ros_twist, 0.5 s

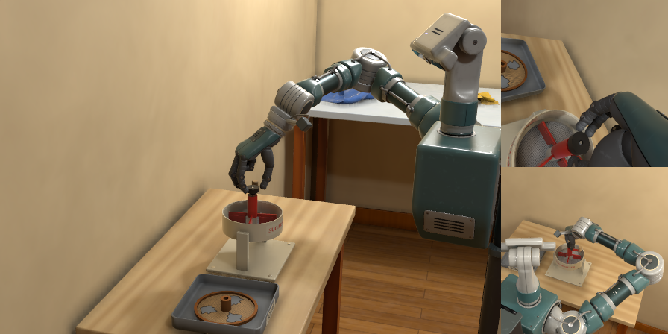R 493 73 192, 1 0 -100, 71 70 0, 32, tips 15 23 124, 24 70 125, 6 71 125, -10 40 66, -22 40 59. Base. Camera -152 1510 826, 39 -85 -35, -91 -41 0

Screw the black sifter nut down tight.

twist: {linear: {x: 0.003, y: 0.001, z: 0.000}, angular: {x: 0.00, y: -0.02, z: 1.69}}
gripper: {position: 0.032}
thumb: {thumb_x: 0.000, thumb_y: 0.000, thumb_z: 0.000}
index: {index_x: 0.000, index_y: 0.000, index_z: 0.000}
middle: {middle_x: 0.000, middle_y: 0.000, middle_z: 0.000}
ring: {ring_x: 0.000, ring_y: 0.000, ring_z: 0.000}
little: {little_x: 0.000, little_y: 0.000, little_z: 0.000}
cmd_vel: {linear: {x: 0.000, y: 0.000}, angular: {z: 0.000}}
